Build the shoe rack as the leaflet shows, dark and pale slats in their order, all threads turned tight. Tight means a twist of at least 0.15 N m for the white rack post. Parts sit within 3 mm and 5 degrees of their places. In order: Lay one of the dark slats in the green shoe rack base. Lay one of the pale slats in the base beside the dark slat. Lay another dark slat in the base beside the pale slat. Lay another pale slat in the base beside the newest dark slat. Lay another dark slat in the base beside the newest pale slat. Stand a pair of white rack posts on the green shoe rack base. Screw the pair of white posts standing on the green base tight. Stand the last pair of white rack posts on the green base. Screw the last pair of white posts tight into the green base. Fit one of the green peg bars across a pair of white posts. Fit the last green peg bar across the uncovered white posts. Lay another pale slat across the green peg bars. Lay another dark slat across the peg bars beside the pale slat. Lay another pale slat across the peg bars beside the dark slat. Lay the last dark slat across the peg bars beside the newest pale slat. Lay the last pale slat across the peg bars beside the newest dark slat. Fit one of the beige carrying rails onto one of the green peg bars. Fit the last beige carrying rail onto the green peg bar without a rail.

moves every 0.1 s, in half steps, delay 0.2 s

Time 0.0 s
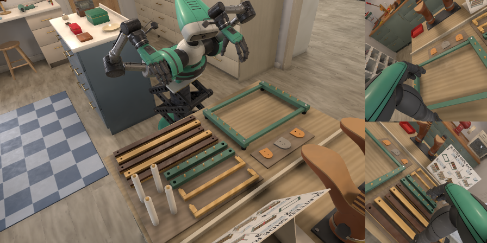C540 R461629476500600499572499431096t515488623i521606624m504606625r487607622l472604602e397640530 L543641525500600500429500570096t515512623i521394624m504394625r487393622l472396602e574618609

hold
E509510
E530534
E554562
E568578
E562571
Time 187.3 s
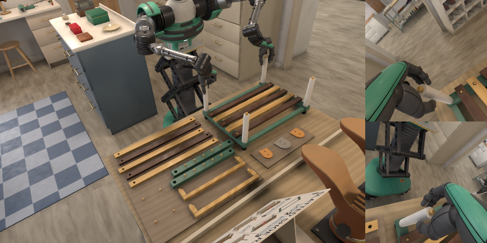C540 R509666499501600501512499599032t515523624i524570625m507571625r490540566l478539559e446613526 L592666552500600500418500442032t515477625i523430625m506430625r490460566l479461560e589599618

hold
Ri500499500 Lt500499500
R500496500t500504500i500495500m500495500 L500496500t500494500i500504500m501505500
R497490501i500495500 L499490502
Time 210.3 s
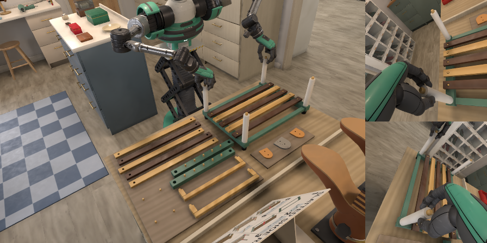C540 R508664499499600500597501524016t515531624i523561625m506562625r490541558l479540553e416609529 L592665551500600501417500556016t516469624i523438624m506438624r490460559l479460554e599593642

R501502498501584498500t501514496m499494498l500501499 L501500498499584502500t499482494r500499498e508518553
R501502498500582500500t502515496r500501499 L501500498499582502500t499482494i499506498r500499499
R501502498499580502500r500501499e506496499 L501500498499582502500t499480493i499507498m500508497r500498499l500499499e502512518
R502502497499580502500 L502500497499580502500e507528512
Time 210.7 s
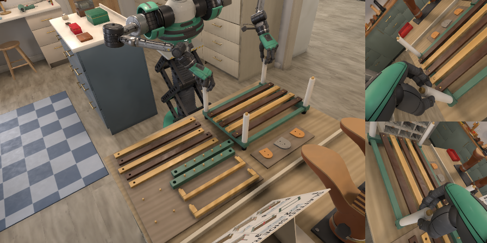C540 R509664499500600500592500461016t514530624i524560625m506562625r490542556l478541551e407603533 L592665552500600501467499594016t516469624i523438624m506437624r490459556l478459551e602597655

R501502496500582500500t502513496 L502500497499580502500
R501502496500586500500i498494498m500495498 L502500497499584502500t499480493e507560486
R501504496499590502500 L499500497499590502500
R499504497501594503500 L501500498499594502500
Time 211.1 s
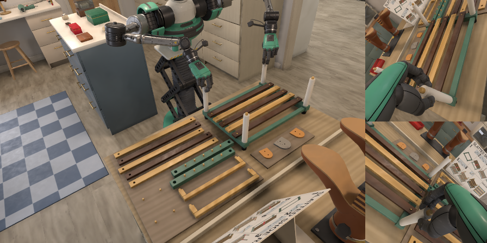C540 R509664498501600500554500416016t514530624i524560625m506562625r490543556l478542551e410602532 L592665552501600501526499596016t516469624i523438624m506437624r490457556l478458551e603603658

R498502496501598503500i499494498e591486486 L499500497499598502500
R498502496501598503500 L499500497501598503500
R497502498501598503500t503515496e596486497 L499500497501598503500
R497502498501600503500 L498500499502600501500t498481494
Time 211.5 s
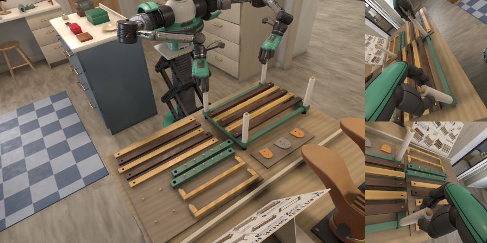C540 R509664498501600500487500401017t514529624i523560625m506562625r490543556l478542551e425599528 L592665552501600500582499557016t516469624i523438624m506437624r490457556l478458551e603611647

R498502499501600503500 L498500499502600501500e461498397
R497502501501600503500e583502510 L498498499502600501500
R497502501501592503500e575486517 L498498499502592501500
R499502502499558502500 L497498501502558501500t499483494i499506498
